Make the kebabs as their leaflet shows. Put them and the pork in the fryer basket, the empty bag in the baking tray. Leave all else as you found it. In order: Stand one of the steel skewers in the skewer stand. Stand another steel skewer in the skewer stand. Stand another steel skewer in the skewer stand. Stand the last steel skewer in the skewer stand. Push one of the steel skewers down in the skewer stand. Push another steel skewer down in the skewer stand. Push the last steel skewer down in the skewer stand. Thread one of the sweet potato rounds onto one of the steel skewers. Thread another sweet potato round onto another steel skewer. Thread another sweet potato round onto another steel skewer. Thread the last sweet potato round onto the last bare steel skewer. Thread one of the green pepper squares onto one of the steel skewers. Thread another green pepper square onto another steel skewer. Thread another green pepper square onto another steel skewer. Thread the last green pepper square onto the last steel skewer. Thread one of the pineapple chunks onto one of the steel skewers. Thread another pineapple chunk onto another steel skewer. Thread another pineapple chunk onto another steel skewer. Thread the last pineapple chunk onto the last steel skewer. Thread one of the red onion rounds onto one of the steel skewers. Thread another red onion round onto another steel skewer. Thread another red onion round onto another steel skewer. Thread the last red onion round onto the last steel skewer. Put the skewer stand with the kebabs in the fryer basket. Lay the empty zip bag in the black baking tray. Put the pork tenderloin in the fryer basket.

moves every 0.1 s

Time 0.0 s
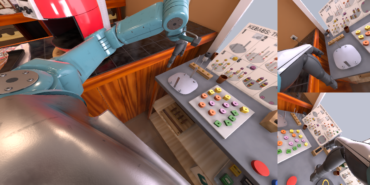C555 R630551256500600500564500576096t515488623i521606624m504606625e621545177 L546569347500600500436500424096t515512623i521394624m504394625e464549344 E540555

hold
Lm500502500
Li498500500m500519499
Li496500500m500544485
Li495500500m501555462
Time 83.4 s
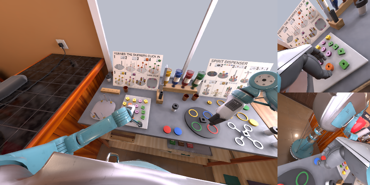C549 R591605296500600500411500454010t515529624i516565625m506544574e628568244 L490643321500600500485500401039t515481624i521427626m504426625e421606266 E509549

L500519500t500496500i500506500m500505500
L501514500t500496500i500506500m500505500e498500498
L500509500t500496500i500507500m500505500
L500504500t500496500i500507500m500505500
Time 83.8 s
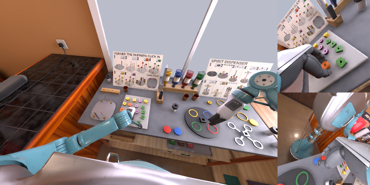C549 R591605296500600500411500454010t515529624i516565625m506544574e628568244 L490649322500600500485500401029t515477624i521434626m504431625e421607265 E509549

Lt500496500i500507500m500505500
L500501499t500496500i500507499m500505500
Lt500501500i500502499m500505500
Lm500505500
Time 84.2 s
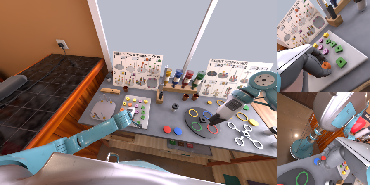C549 R591605296500600500411500454010t515529624i516565625m506544574e628568244 L491649321500600500485500401024t515476625i521437626m504437625e421607265 E509549

L500499499m500505500
L499490500t500496500i500502500m501500500
L498480500t500489498i500505499m500500499
L494476501t500487497i500507498m500500499
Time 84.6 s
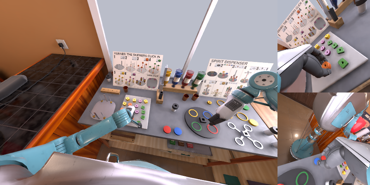C549 R591605296500600500411500454010t515529624i516565625m506544574e628568244 L490643321500600500485500401022t515475625i521437626m504438625e421606265 E509549

L488477502m500502499
L479480502t501490498i500509498m500504499
L470482502t502490498
L461482503i499509497e464484498
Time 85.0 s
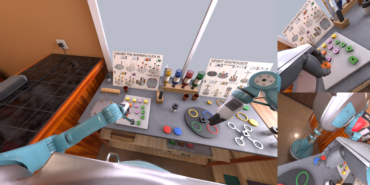C549 R591605296500600500411500454010t515529624i516565625m506544574e628568244 L480635322500600500485500401021t515474624i522438626m504439625e414604266 E509549

L455481503t502489498e458478497
L452481503t502488498
L452481503t502487497i499509497
L453483503t502486497i499510497m500503499
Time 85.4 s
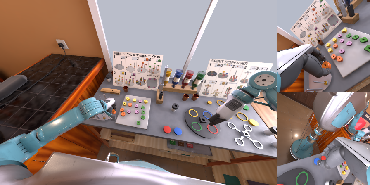C549 R591605296500600500411500454010t515529624i516565625m506544574e628568244 L459627323500600500485500401021t515474625i521438625m504439625e395593263 E509549

L454487503
L453493503
L451498504
L449501504
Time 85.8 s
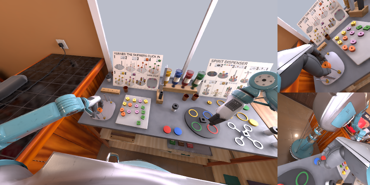C549 R591605296500600500411500454010t515529624i516565625m506544574e628568244 L439624325500600500485500401020t515474625i521438626m504439625e379576256 E509549

L450501503e470437490
L459501503
L470501502
L484500501
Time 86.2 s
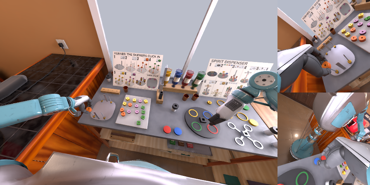C549 R591605296500600500411500454010t515529624i516565625m506544574e628568244 L423624326500600500485500401020t515474625i521438626m504439625e370552254 E509549

hold
hold
hold
Lt501486496
hold
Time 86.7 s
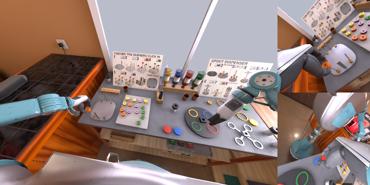C549 R591605296500600500411500454010t515529624i516565625m506544574e628568244 L423624326500600500485500401020t515474625i521438626m504439625e369550255 E509549

hold
hold
hold
L499506502
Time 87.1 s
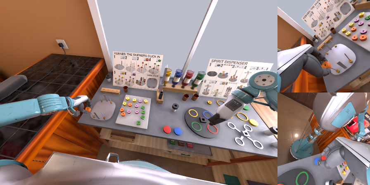C549 R591605296500600500411500454010t515529624i516565625m506544574e628568244 L423624326500600500485500401020t515474624i521438626m504439625e369550255 E509549

L498512504
L499518503
L499522501
L500529500
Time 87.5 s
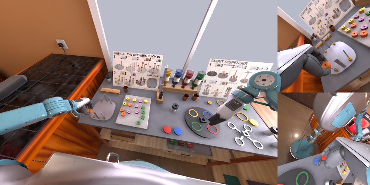C549 R591605296500600500411500454010t515529624i516565625m506544574e628568244 L422633327500600500485500401020t515474624i521438626m504439625e371559253 E509549

L500534500
L501533500
L500528500
L500516500
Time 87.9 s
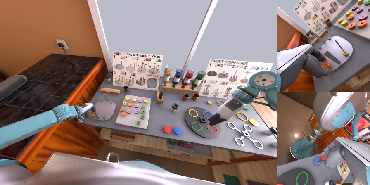C549 R591605296500600500411500454010t515529624i516565625m506544574e628568244 L422646327500600499485499401020t515474624i521438626m504439625e375571250 E509549

Lt500487497i500512496m501504498
hold
L500500499
Lt500490498i499508498m500503499
